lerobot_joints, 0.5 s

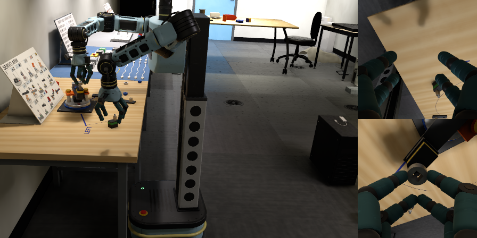R joints 95 2 -95 77 -79 84 18, 435 82 171, -7 4 -100, -54 -84 0, 22, tips 19 -19 131, 19 19 131, -19 6 126, -19 -7 126. L joints 31 121 -55 123 115 -62 163, 280 438 136, -6 -17 -98, 94 -34 0, 54, tips 19 35 131, 19 -35 131, -19 -35 131, -19 35 131. Torso joints 700. Base. Camera 201 1788 674, -12 -92 -37, -99 11 6
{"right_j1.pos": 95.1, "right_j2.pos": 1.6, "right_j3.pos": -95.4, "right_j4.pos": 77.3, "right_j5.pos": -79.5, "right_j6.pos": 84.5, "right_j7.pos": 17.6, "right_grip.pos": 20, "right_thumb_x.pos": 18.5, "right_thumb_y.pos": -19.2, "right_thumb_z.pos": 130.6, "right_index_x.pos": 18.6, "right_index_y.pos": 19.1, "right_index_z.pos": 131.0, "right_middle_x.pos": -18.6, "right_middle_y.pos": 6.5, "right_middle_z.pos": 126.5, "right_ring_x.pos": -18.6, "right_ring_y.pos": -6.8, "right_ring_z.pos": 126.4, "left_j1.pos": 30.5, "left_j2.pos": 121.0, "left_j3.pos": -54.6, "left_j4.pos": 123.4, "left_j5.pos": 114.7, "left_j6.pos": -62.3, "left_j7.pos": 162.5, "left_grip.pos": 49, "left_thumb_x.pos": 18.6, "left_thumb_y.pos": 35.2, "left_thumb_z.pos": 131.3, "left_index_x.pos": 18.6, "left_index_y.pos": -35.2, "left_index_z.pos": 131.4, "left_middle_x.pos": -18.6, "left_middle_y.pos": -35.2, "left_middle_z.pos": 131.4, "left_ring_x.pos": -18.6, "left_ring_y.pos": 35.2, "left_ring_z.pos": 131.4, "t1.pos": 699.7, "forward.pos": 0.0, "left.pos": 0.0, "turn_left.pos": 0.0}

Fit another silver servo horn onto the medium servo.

{"right_j1.pos": 94.3, "right_j2.pos": 1.6, "right_j3.pos": -96.0, "right_j4.pos": 77.6, "right_j5.pos": -80.1, "right_j6.pos": 83.6, "right_j7.pos": 17.9, "right_grip.pos": 7, "right_thumb_x.pos": 18.5, "right_thumb_y.pos": -8.1, "right_thumb_z.pos": 126.7, "right_index_x.pos": 18.6, "right_index_y.pos": 2.5, "right_index_z.pos": 125.2, "right_middle_x.pos": -18.6, "right_middle_y.pos": 4.1, "right_middle_z.pos": 125.3, "right_ring_x.pos": -18.6, "right_ring_y.pos": -3.7, "right_ring_z.pos": 125.3, "left_j1.pos": 30.5, "left_j2.pos": 121.0, "left_j3.pos": -54.6, "left_j4.pos": 123.3, "left_j5.pos": 114.7, "left_j6.pos": -62.3, "left_j7.pos": 162.5, "left_grip.pos": 49, "left_thumb_x.pos": 18.6, "left_thumb_y.pos": 34.6, "left_thumb_z.pos": 131.5, "left_index_x.pos": 18.6, "left_index_y.pos": -35.3, "left_index_z.pos": 131.5, "left_middle_x.pos": -18.6, "left_middle_y.pos": -35.3, "left_middle_z.pos": 131.5, "left_ring_x.pos": -18.6, "left_ring_y.pos": 35.3, "left_ring_z.pos": 131.5, "t1.pos": 699.7, "forward.pos": 0.0, "left.pos": 0.0, "turn_left.pos": 0.0}
